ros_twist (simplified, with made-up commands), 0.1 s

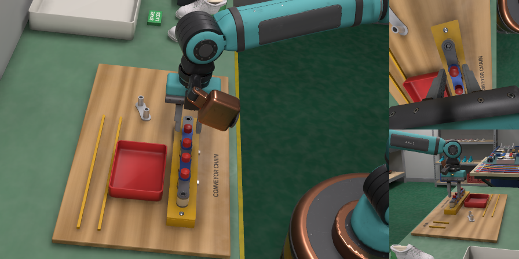R 672 -66 86, 0 0 -100, -92 39 0, 34. Camera 1132 929 972, -33 -70 -63, -93 35 10

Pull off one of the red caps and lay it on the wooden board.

twist: {linear: {x: 0.000, y: 0.000, z: 0.000}, angular: {x: 0.00, y: 0.00, z: 0.00}}
gripper: {position: 0.000}
